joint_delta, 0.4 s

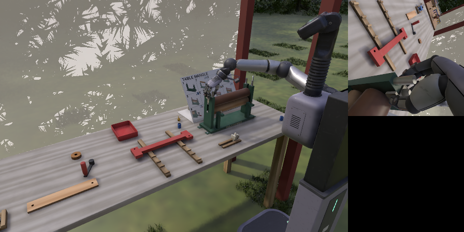R joints 104 16 88 77 -69 -55 -35, 533 139 225, 24 3 -97, 0 100 4, 26, tips 12 18 105, 18 57 106, 4 57 105, -11 54 102. Torso joints 707. Base. Camera -450 947 771, 77 -44 -47, -51 -86 -3

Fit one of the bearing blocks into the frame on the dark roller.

R500500500500500499500512t500493500i500509500m500508500r500510500 B500500500
